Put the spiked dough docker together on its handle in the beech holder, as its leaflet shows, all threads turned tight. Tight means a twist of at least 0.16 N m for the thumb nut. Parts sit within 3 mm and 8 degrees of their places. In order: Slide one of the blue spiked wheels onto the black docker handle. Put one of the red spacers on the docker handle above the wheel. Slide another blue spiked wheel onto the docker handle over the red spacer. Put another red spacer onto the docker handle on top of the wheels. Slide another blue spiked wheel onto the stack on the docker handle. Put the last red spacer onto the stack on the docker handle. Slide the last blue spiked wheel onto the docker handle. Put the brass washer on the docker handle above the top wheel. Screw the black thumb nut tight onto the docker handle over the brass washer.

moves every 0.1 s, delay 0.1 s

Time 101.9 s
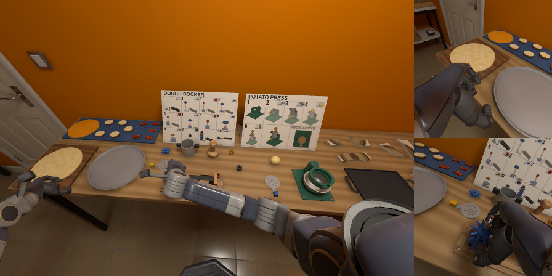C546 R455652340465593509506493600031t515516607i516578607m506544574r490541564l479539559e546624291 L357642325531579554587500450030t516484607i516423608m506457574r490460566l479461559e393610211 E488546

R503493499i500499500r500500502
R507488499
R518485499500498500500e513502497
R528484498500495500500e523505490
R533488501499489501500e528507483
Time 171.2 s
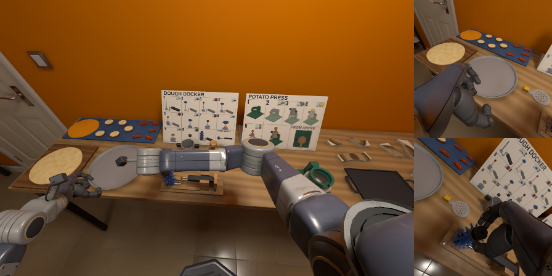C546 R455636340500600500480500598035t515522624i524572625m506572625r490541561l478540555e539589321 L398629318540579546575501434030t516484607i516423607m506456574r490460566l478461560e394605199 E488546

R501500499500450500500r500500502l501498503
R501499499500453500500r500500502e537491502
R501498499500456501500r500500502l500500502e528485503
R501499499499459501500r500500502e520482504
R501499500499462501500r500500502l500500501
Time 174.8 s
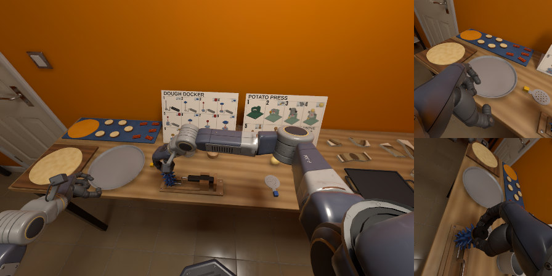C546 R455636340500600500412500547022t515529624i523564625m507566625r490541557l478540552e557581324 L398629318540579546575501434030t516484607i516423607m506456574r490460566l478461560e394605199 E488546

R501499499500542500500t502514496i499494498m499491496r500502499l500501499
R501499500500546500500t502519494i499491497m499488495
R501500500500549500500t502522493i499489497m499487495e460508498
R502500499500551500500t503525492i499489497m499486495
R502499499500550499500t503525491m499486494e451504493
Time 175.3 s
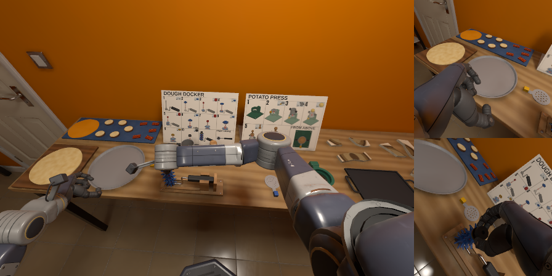C546 R455636340499600500480500598020t515530624i524564625m506566625r490543556l478541551e540587322 L398629318540579546575501434030t516484607i516423607m506456574r490460566l478461560e394605199 E488546

R502499499500544499500t502523492
R502499499500536499500t501519493i498491497m500489495
R503500498500520499500t501517495i498493498m500491497
Rt500514495i499494498m500492497
Rt500513496
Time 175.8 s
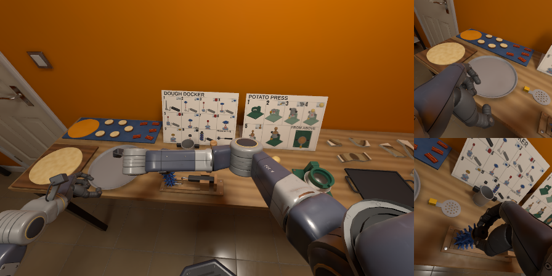C546 R455636340500600501531500595021t516529624i523564625m506566625r490543556l478541551e526588319 L398630318540579546575501434030t516484607i516423607m506456574r490460566l478461560e395605199 E488546

R503499499500500500500i499495498m500492497
Rt500515496i499494498m500491497
R502499499t500518494i499492498m500490496
hold
Rt500519494m500489496
Ri498492498
R502499499500500500500
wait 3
Rt500517495m499490496
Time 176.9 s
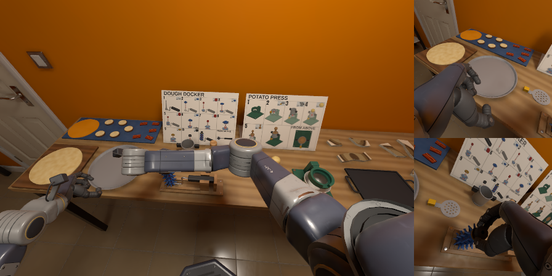C546 R455636340500600501532499595021t516529624i524564625m507565625r490543556l478541551e525588318 L398629318540579546575501434030t516484607i516423607m506456574r490460566l478461560e394605199 E488546

R502500500499498500500t500508498i500496499m500495498
Rt500499500i500501500m500501500
R502499499500496500500t500498500i500502500m500502500
R502499499500486500500t500498500i500503500m500503500
R502500499500474500500t499497500i500504500m500504500
R502500499500462500500t499495500i500505500m500504500r500499502l500499501e536497509
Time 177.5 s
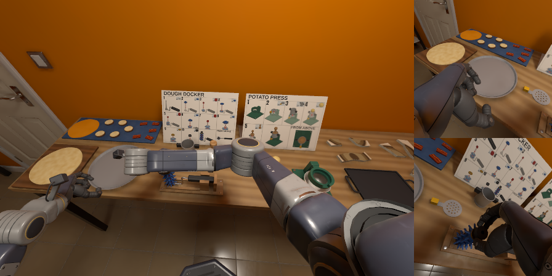C546 R455636340500600500517500599027t516526624i524567625m507568625r490543556l478541551e531588320 L398629318540579546575501434030t516484607i516423607m506456574r490460566l478461560e395605199 E488546

R502499500500454500500m500503500r500498506l501498505
R501499499500451500500i500503500r500499504l500499504e546494506
R501499498500451501500r500497504l501499506
R501499499500454501500r500498504e536490502
R501499499500457501500l501499504e526481504
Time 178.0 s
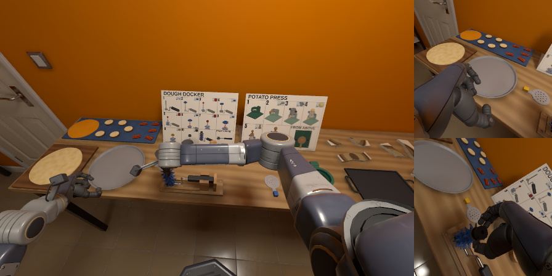C546 R455636340500600500435500576035t515522624i524572625m507572625r490540562l479539557e553584323 L398629318540579546575501434030t516484607i516423607m506456574r490460566l478461560e394605199 E488546

R501499499499460500500l500500502
R501498500499463501500r500500502
R500498500500464501500
R500499500500464501500r500501501
R500499500500463501500
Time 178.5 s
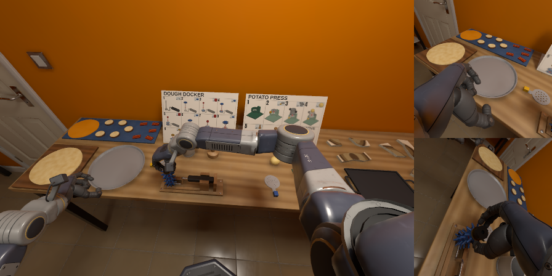C546 R455636340501600501401501513036t515521624i524572625m507572625r491539565l479539559e557581324 L398630318540579546575501434030t516484607i516423607m506456574r490460566l478461560e394605199 E488546

R501499500500462500500
R501499499500457500500e469501502
R501500498500454500500
R500499499500460501500
R500498499500468501500
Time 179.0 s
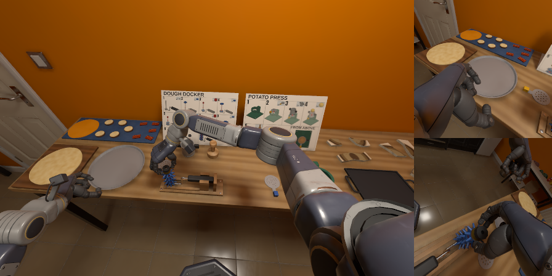C546 R455636340500600500421500439036t515521624i524572625m507572625r491540566l479539559e540581324 L398629318540579546575501434030t516484607i516423607m506456574r490460566l478461560e394605199 E488546

R502498499500475500500
R502499499500482500500
R502499499501491500500
hold
hold
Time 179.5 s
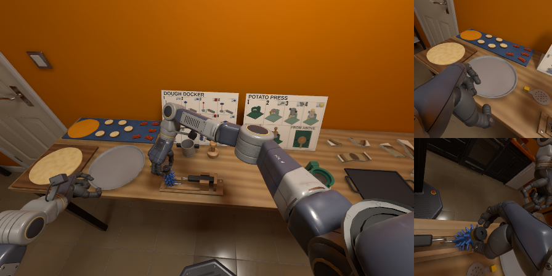C546 R455636340499600500446500416036t515521624i524572625m507572625r491540566l479539559e531579323 L398629318540579546575501434030t516484607i516423607m506456574r490460566l478461560e394605199 E488546

R501500499
hold
hold
R501500499
R501501500
hold
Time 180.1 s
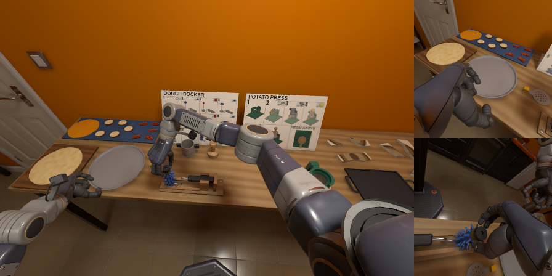C546 R455636340500600500446500416036t515521624i524572625m507572625r491540566l479539559e530579323 L398629318540579546575501434030t516484607i516423607m506456574r490460566l478461560e394605199 E488546

hold
Rm500499500
Rt500504500i500496500m500495500
R502499499500501500500
Rt500504500i500496500m500495500
R501499499500501500500t500503500i500496500m500497500
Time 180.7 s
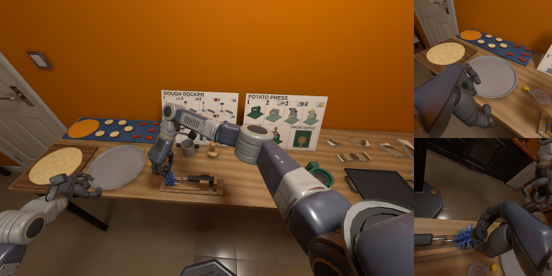C546 R455636340500600500445500417028t515525624i524568625m507567625r491540566l479539559e530579323 L398629318540579546575501434030t516484607i516423607m506456574r490460566l478461560e394605199 E488546

R501499499500501500500t500503500i500496500
R502499499500504500500t500503500m499500500e504498502
R502500499500517500500t501514496i499494498m499493497r500500499l500500499e521502504
R502500499500531500500t503529489i498487495m499485494r500500497l500500497
R502500499500541501500t505536484i497482493m499483492l501500497
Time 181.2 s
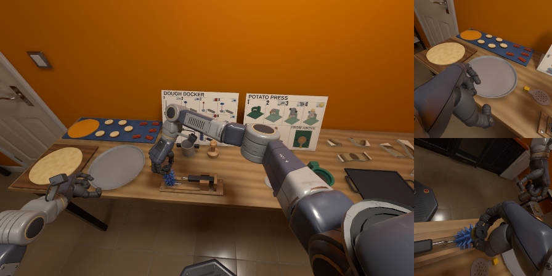C546 R455636340501600500425500434021t514529623i524565625m506564624r491540564l479539558e540581324 L398629318540579546575501434030t516484607i516423607m506456574r490460566l478461560e394605199 E488546

R502499499500546501500t505533486i497483494m500485493r500500497e545505499
R501499498500544500500t505532487i497482494m500485494r499500497l501501498
R500499498500540500500t505528489i498484495m500486495l500500498
R501499498500538501500t504522492i498488497m500490496r500500497l500500498
R501499499500537501500t504518495i498491498m500492497l500500498e510493501
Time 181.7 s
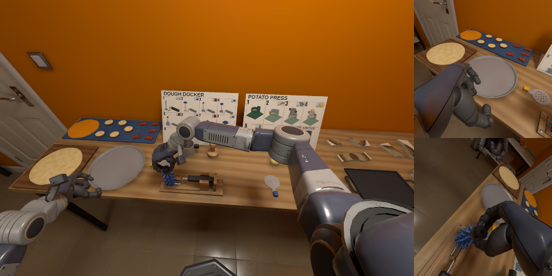C546 R455637340500600500401500515020t514529624i524565625m506563625r490540560l479540554e557580324 L398630318540579546575501434030t516484607i516423607m506456574r490460566l478461560e394605199 E488546

R501500499500536500500t504512497i499493498m500495498r500501497l500501498
R501500499500537500500t503509498i499495499m500496499l500501498
R501500499500539500500t502506498i499496499m500498499l500501498
R500500499500541500500t502505499i499497499r500501499
R500500499500545500500t502507499i499496499l500501499e468510499
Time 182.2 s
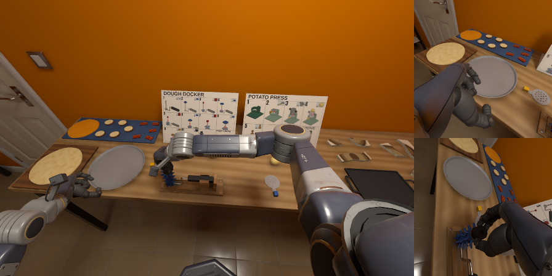C546 R455636340499600500430499572022t515527624i524565625m506563625r490541557l478541552e553581324 L398629318540579546575501434030t516484607i516423607m506456574r490460566l478461560e394605199 E488546

R501500500500549499500t503513497i499494498m500495498r500502499
R501500500500551499500t504520494i499490497m500492497e452507496
R501499499500550499500
R501499499500544499500m500491497
R501500498500536499500t503518495m499492497e463502490
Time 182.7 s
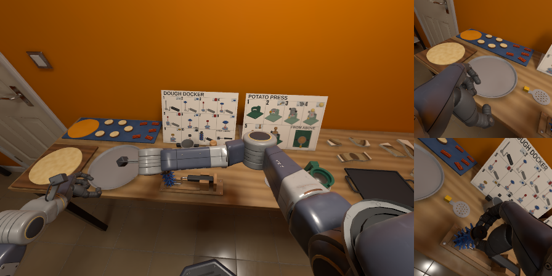C546 R455636340499600501519500598021t515529624i524565625m507563625r490543556l478542551e531586321 L398629318540579546575501434030t516484607i516423607m506456574r490460566l478461560e394605199 E488546

R502499498500520499500t503517495
Rt503516496i498491498m499493498
R502499499499501500500t504512497i498493498m500495498
R501499499t504510498i499494499m500496499
Rt502506499i499496499m500497499
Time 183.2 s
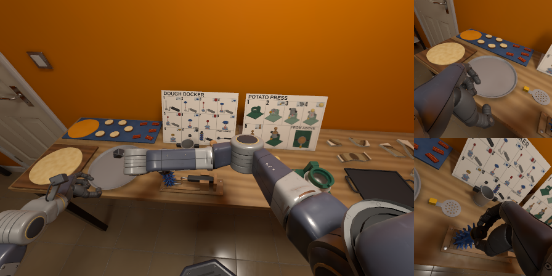C546 R455636340499600500530500595021t515528624i524565625m506563625r490543556l478542551e526586320 L398629318540579546575501434030t516484607i516423607m506456574r490460566l478461560e394605199 E488546

Rt500502500i500499500m500499500
Rt499500500i500501500m500501500
Rt500499500i500502500m500502500
R501500499500496500500t500497500i500503500m500504500
R501500500500485500500t500496500i500504500m500505500
R502500500500473500500t500496500i500504500m500507500r500498504l500500503
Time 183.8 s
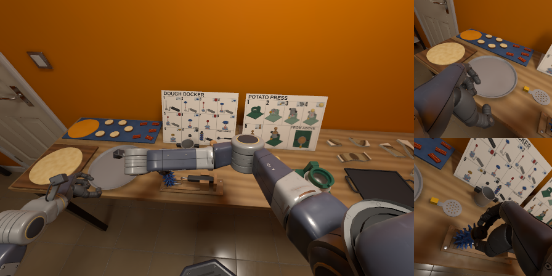C546 R455636340500600500520500598029t515524625i524569626m506568625r490543556l478542551e528586321 L398630318540579546575501434030t516484607i516423607m506456574r490460566l478461560e394605199 E488546

R502499499500462500500r500499504l500499504e537496509
R502499499500454500500m501502500r500498507l501498506e544492509
R502499499500451500500l500499503
R502500499500451501500r500499505e542491503
R501499499500454501500r500500502l500500502
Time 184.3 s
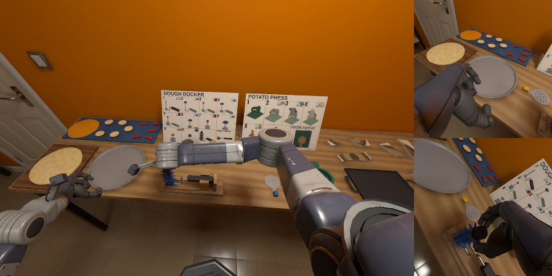C546 R455637340500600500439500580035t515522625i524572626m507572625r490540564l478540557e550582324 L398629318540579546575501434030t516484607i516423607m506456574r490460566l478461560e394605199 E488546

R501499499500457500500r500500502e524482503
R501500499500461500500
R501499500499464501500
R501499500499466501500l501499501
R501498501500466501500
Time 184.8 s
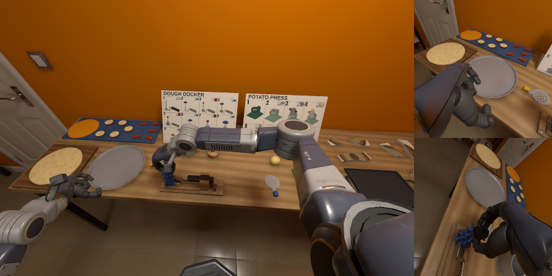C546 R455637340501600500402500518035t515522625i524572626m507572625r490540566l478540559e557577325 L398630318540579546575501434030t516484607i516423607m506456574r490460566l478461560e394605199 E488546

R501499500500465501500
R501499499500463500500e480508500
R501500499500458500500
R500499499500454500500
R501500498500459500500
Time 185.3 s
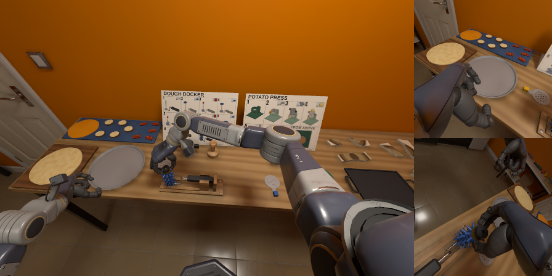C546 R455637340500600500416500445035t515522625i524572626m507572625r490540566l479539559e544581324 L398629318540579546575501434030t516484607i516423607m506456574r490460566l478461560e394605199 E488546

R501499499500467500500e463490498
R501499499500475500500
R501498499501482500500
R502499499501490500500
hold
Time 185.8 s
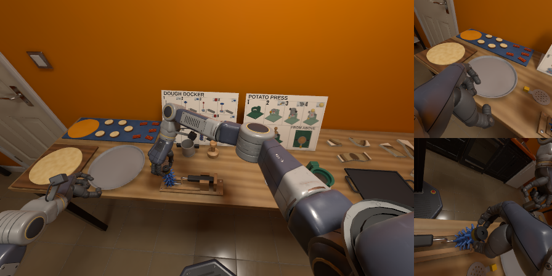C546 R455636340500600500447500415035t515522625i524572626m507572625r490540566l479539559e530578324 L398629318540579546575501434030t516484607i516423607m506456574r490460566l478461560e394605199 E488546

hold
R501500499500500500500
hold
hold
Rt500505500i500495500m500496500
Rt500506500i500494500m500495500
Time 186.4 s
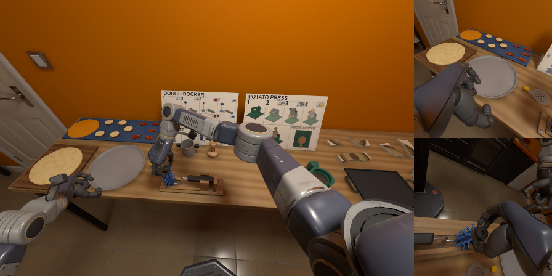C546 R455636340500600500447500415035t515522625i524572626m507572625r490540566l479539559e529578323 L398629318540579546575501434030t516484607i516423607m506456574r490460566l478461560e394605199 E488546

R502499499500501500500i500494500m500495500
Rt501504499i500498499m500499499
R501499499500502500500t502515495i499493497m499494497r500500498l500500498
R501499499500505500500t503526490i498488496m499489495r500500497
R501499499500517500500t504533486i498484495m499485494l501500497
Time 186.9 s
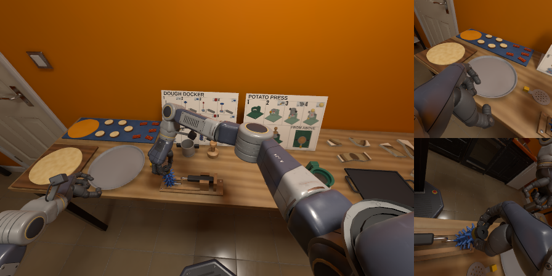C546 R455636340500600500444500417022t515529624i524565625m506566624r490540565l479539558e531578323 L398629318540579546575501434030t516484607i516423607m506456574r490460566l478461560e394605199 E488546

R501499499500531500500t504536483i497481493m499482492r500500497e537506504
R502499499501541501500t504536483i497481493r500500497l501501497
R502499499501546501500t504535484i497481493m500482492
R501499499500544501500t504531487i498483495m501484494r500500497l500500498e535497500
R500499499499540501500t504528490i498486496m500486495l500500498
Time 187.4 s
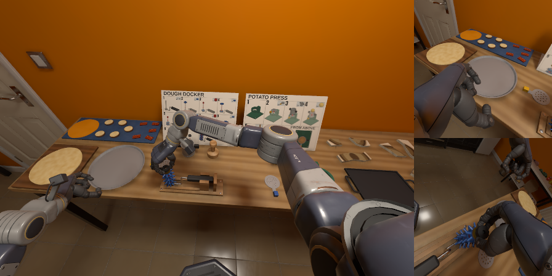C546 R455637340500600501405500470020t514530623i524564624m506566624r491540561l479540555e553580325 L398629318540579546575501434030t516484607i516423607m506456574r490460566l478461560e394605199 E488546

R500499499499538501500t504522493i498490497m500490497r499500497l500500498
R501499499500536500500t504516496i498493498m499492498l500501498
R501499498500534500500t503511497i499496499m500495499r500501498e501491502
R501500499500535500500t503507498i499497499m500496499l500501499
R501500499500537500500t503506499i499497499m500497499r500501499
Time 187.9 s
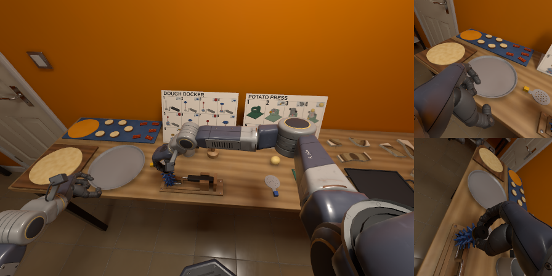C546 R455636340500600500407500537022t514529624i524564625m506567625r490540557l479540552e557575326 L398629318540579546575501434030t516484607i516423607m506456574r490460566l478461560e394605199 E488546

R501500499500539500500m500496498r499502499
R501500500500543500500t502511498i499494499m500494498l500501500e474509500
R501500500500547500500t503515496i499493498m500492497
R501499500500550500500e455510496
R501499500500551500500t502514496i499492498r500501499
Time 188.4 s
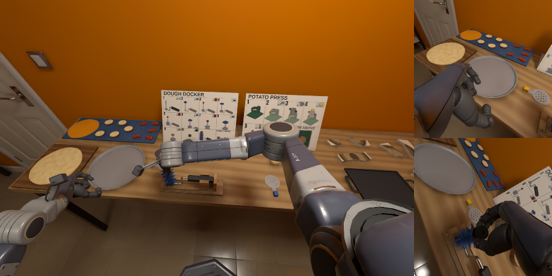C546 R455636340499600500472500596021t514529624i524564625m507566625r490542556l478542551e541580325 L398629318540579546575501434030t516484607i516423607m506456574r490460566l478461560e394605199 E488546

R502500499500547499500t502513496i499493498m500493498e453506491
R502500498500541499500t502512497
R502499498500527499500i499494498
Rt502511497
R502500499500502500500i499495499m499494498
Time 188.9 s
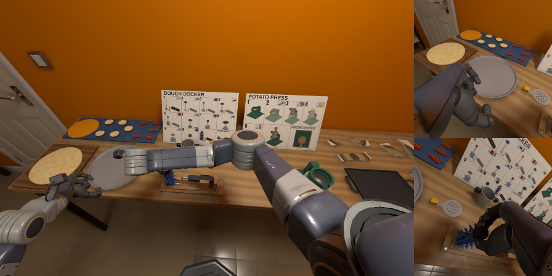C546 R455636340500600500531500595022t514528624i524564625m507566625r490543556l478542551e525583321 L398629318540579546575501434030t516484607i516423607m506456574r490460566l478461560e395605199 E488546

Rt503510497
R502499499
Rt502509498i499496499m500495499
Rt500504499i499498499m500498499
Rt499500500i500501500m500501500
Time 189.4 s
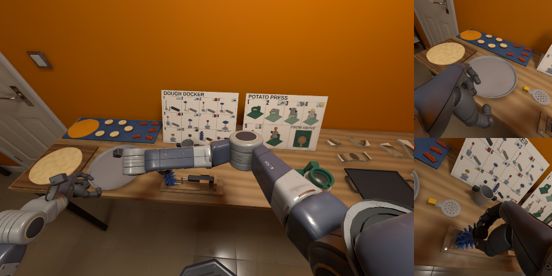C546 R455636340500600500532500595023t515527624i524565625m506566625r490543556l478542551e525583321 L398629318540579546575501434030t516484607i516423607m506456574r490460566l478461560e394605199 E488546

R502499499500499500500t499498500i500502500m500502500
R502499499500498500500t500497500i500503500m500503500
R501500500500490500500t500496500i500504500m500504500
R501500500500478500500t500496500i500506500m500504500r500499502l500499501e520495507
R501499499500466500500i500504500r500500504l501497503
